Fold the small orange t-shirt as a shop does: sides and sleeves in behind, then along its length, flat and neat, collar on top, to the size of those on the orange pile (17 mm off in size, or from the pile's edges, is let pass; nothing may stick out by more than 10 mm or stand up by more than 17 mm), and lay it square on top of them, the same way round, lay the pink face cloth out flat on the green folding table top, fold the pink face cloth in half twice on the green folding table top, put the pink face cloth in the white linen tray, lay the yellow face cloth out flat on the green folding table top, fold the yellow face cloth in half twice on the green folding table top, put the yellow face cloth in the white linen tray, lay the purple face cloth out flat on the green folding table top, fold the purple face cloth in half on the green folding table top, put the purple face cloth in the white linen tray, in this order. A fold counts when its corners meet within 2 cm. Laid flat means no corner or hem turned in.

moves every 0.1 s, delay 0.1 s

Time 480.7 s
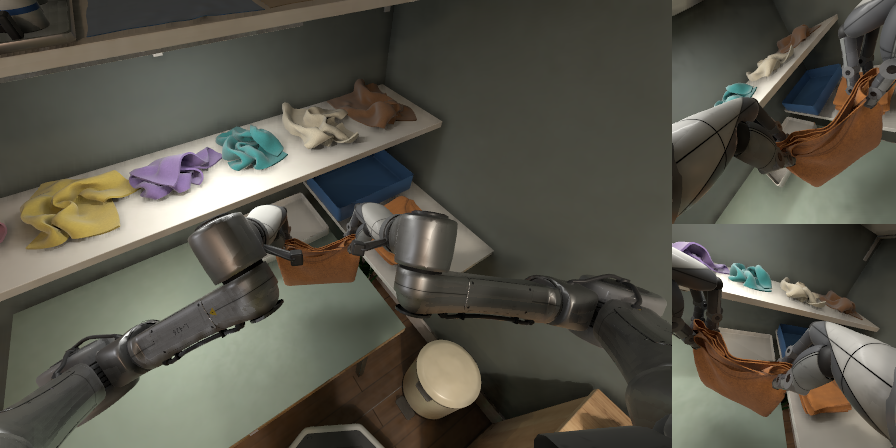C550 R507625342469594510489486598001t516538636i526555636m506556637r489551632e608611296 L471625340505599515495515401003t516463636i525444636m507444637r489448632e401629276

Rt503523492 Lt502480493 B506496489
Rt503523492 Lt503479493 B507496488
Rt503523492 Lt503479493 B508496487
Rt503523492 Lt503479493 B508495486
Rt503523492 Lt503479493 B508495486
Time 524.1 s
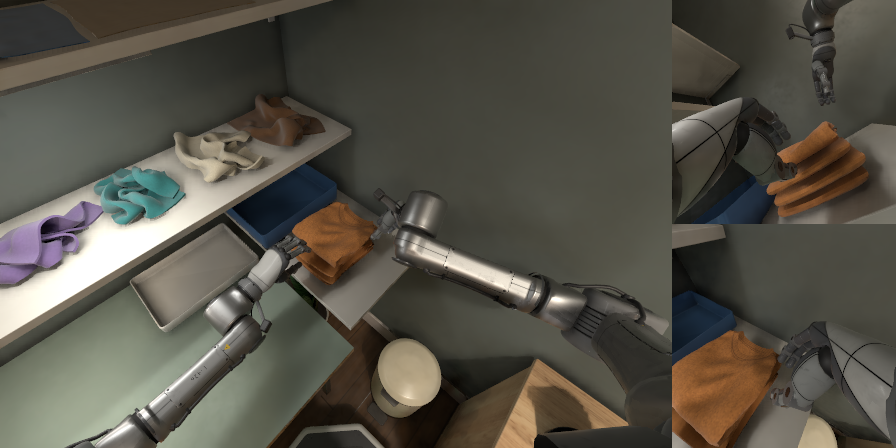C550 R527651373453588509551518584043t514522634i525580635m507580635r489581632e608615292 L475666360552556564465583457037t514476634i525422635m507422636r488422631e404641241

hold
L501499499
hold
hold
L500500500
hold
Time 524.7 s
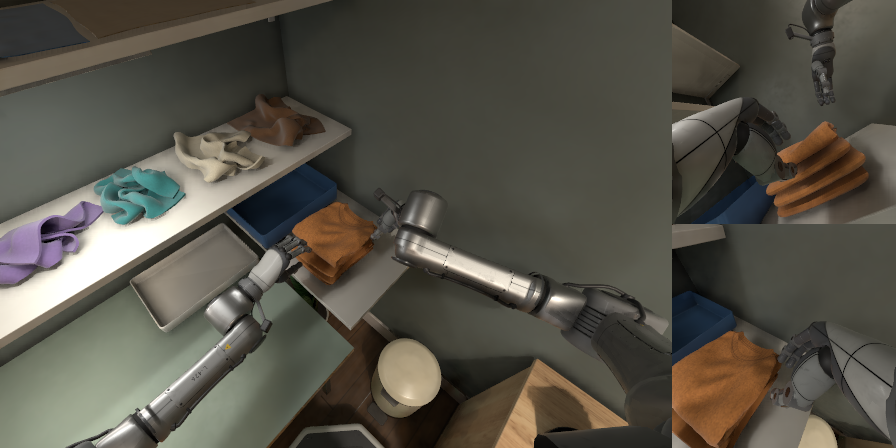C550 R527651373453588509551518584043t514522634i525580635m507580635r489581632e608615292 L475666360552556564465583456037t514476634i525422635m507422636r488422631e404642241

L500499499
L500500499501500499500t501496500i500503500m500504500r500504500
L502502500502500498500t501495500i500505500m500506500r500505500
L504504503503501498500t501495500r500505500
L506506504504502497500t501496500i500505500m500504500r500504500
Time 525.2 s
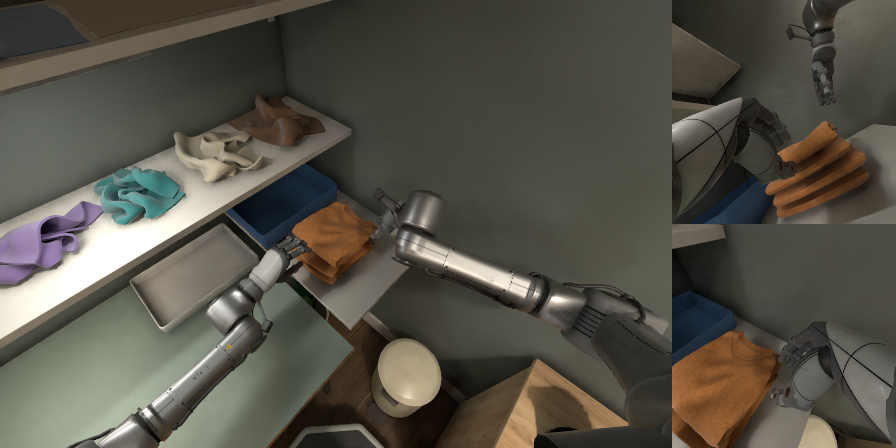C550 R527651373453588509551518584043t514522634i525580635m507580635r489581632e608615292 L476667361553554565466584458031t515473634i525425635m507426636r489425631e405642242

L506507505504502497500t500497499i500502499m500501499r500502500
L507505506504502497500t500500501i500501500m500501500
L508503505t500499500i500501500m500501500
L507501506501500499500t500494499i500503500m500503500
L507501506t500501500i500501500m500501500
